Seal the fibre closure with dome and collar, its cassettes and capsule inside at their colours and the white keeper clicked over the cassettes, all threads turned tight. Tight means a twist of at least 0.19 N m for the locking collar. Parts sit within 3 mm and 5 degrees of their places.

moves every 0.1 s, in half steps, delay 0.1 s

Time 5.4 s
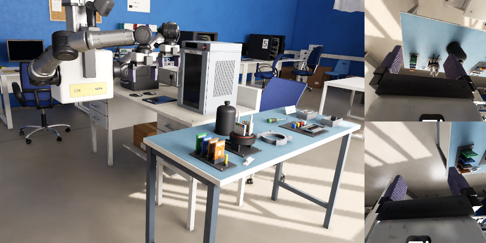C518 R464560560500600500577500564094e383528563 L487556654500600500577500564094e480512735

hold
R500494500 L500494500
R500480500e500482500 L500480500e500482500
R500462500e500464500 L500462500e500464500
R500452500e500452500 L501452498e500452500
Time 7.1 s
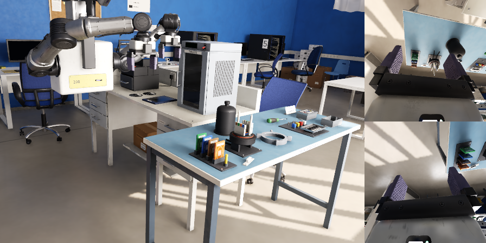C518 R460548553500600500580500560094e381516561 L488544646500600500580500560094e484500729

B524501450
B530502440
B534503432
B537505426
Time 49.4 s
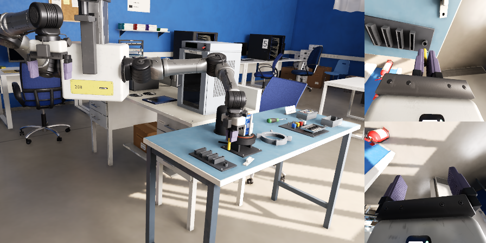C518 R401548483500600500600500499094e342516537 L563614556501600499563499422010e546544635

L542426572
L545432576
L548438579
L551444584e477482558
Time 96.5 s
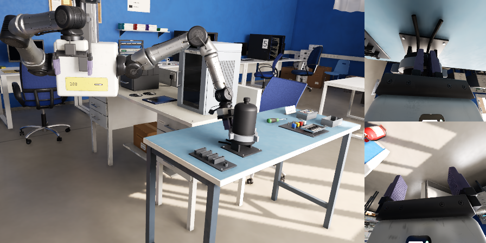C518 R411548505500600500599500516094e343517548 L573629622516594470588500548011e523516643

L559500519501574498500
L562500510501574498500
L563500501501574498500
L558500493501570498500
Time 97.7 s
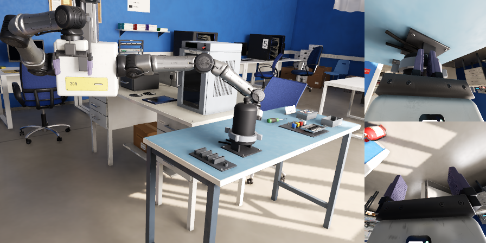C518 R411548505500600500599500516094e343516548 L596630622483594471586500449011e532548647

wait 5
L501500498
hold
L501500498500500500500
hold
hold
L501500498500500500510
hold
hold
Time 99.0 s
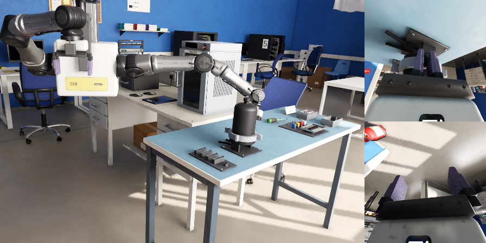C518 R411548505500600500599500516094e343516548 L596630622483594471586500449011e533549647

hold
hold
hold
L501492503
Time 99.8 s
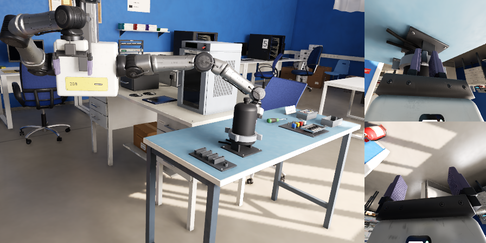C518 R411548505500600500599500516094e343516548 L597626623483594471586500449021e532546646

L497496501500498500511
L497482508500494500500e497476490
L495470513500488500500
L483472517500474500500
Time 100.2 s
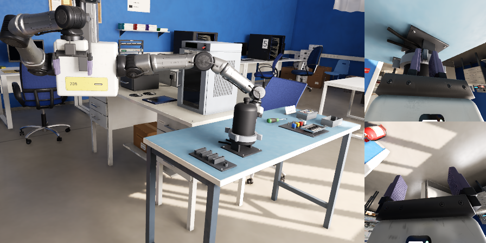C518 R411548505500600500599500516094e343516548 L596623624484594470588500453027e531542644

L465484519500456500500
L445496518500436500500
L428500512500420500500e465400485
L415500501500408500500e459400479
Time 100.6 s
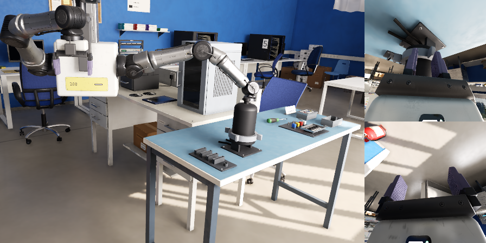C518 R411548505500600500599500516094e343516548 L586621627499594466600499494032e526523643

L409500487500402500500e456410480
L411502470499398502500e458426481
L416502455499396502500
L426502440499398502500
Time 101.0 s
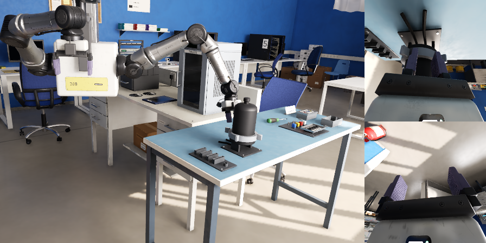C518 R411548505500600500599500516094e343516548 L571621624519594471584499554032e518507639

L439502427500398500500
L456502416500396500500e495498477
L470500411500396500500e506514472
L488500409499396502500e510528455
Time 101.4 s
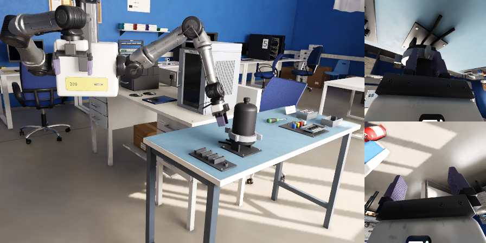C518 R411547505500600500599500516094e343516548 L559621608534594491525500597032e516505635

L505500410499398502500e512540443
L520500414500402500500
L533500420500406500500
L540500436498416499500
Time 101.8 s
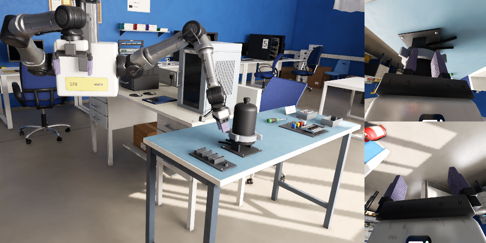C518 R411548505500600500599500516094e343516548 L561621590531594516455500589032e519515623

L541500451498428499500
L536504466498444499500
L531510479500458500500e503542467
L525524494500476500500e504538476
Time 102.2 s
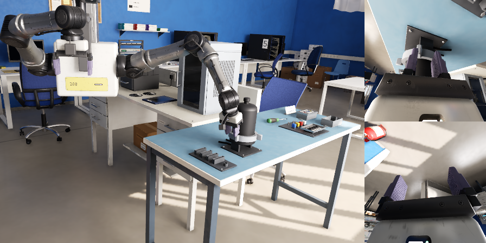C518 R411547505500600500599500516094e343516548 L568622580520594528419500558032e521526615

L520536505500488500468
L511538510
L507530509
L503516503
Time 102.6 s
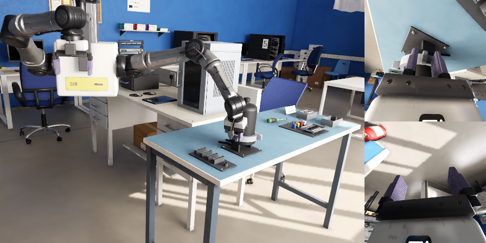C518 R411548505500600500599500516094e343516548 L572628581517594530414500551026e522532613

hold
hold
hold
hold
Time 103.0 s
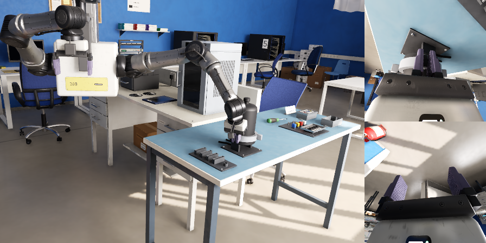C518 R411548505500600500599500516094e343516548 L572630581517594530414500551011e522533613

L495500502500506500500
L488500509500516500500
L479500516500532500500
L472500524500544500500
L468500535500560500500e493450531
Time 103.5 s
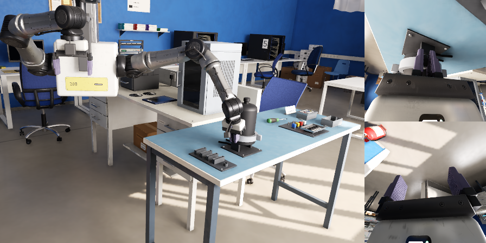C518 R411547505500600500599500516094e343516548 L568630584523594525426500567011e522527616

L467500545500570500500e490446533
L470500553500576500500
L477500558502576501500
L487500561502576501500
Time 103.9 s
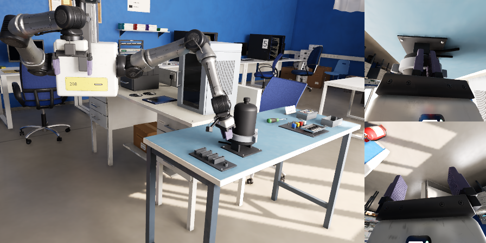C518 R411548505500600500599500516094e343516548 L562630593532594512463501593011e520517624

L497500563502576501500e493470531
L505500563502576501500e497478537
L514500562503576499500e508488556
L523500559501576498500e511498564
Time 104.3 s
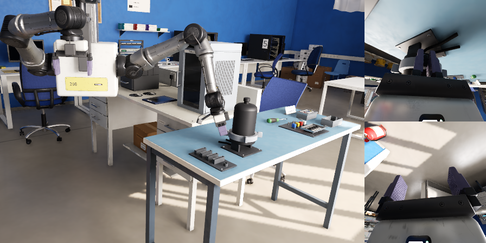C518 R411548505500600500599500516094e343516548 L561630607533594491524500597011e520512633

L530500558500576500500e509502552
L537500551503576499500e509508535
L543500545503576499500e511516523
L550500539501576498500e512522513
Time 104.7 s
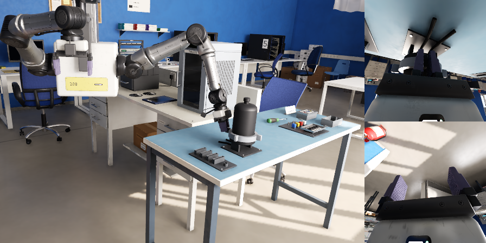C518 R411548505500600500599500516094e343516548 L566630617525594477567500574011e522513643

L556500533501576498500e517532511
L560500523501576498500e521542507
L563500514501576498500e522552510
L564500504501576498500
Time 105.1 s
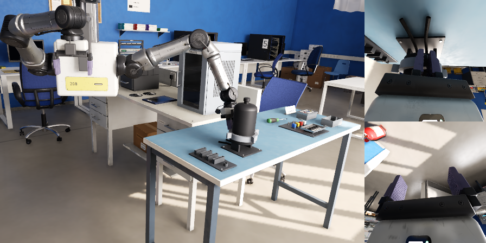C518 R411548505500600500599500516094e343516548 L579630625507594467598500521011e526522645

L563500497501574498500
L557500491501566498500
L548500485499556497500
L538500484498544499500
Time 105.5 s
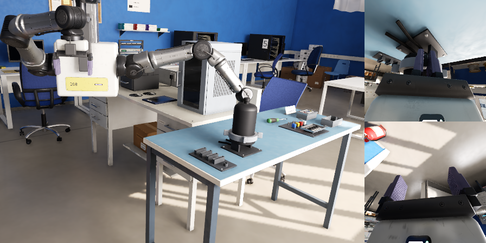C518 R411548505500600500599500516094e343516548 L589630625492594467597500478011e530536647

L529500485498534499500
L522500485498528499500
L520500486499524497500
L515500486498520499500
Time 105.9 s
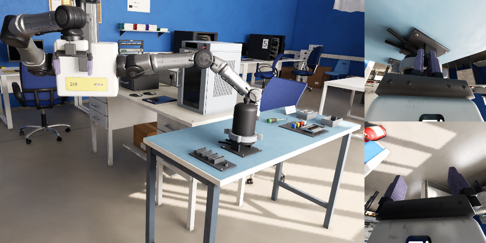C518 R411548505500600500599500516094e343516548 L595630623484594470589501455011e532546647

L513498488498514499500
L507498492498508499500
hold
hold
